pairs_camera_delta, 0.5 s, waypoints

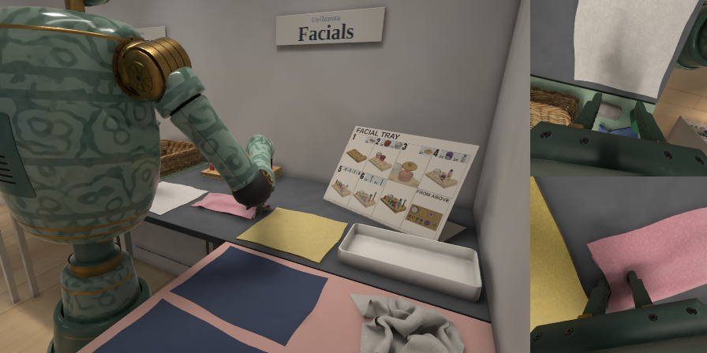R -36 107 1064, -10 93 36, -85 -27 46, 33. L -474 -73 1191, -2 95 32, -47 27 -84, 54. Base. Camera 448, 1 -95 -31

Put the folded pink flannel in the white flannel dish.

R: position x=-3 y=+1 z=+2 rotation rx=+0.5 ry=-0.5 rz=+1.0 grip=-6 | L: position x=+0 y=+0 z=+0 | base forward=+0 left=+0 turn_left=+0.0
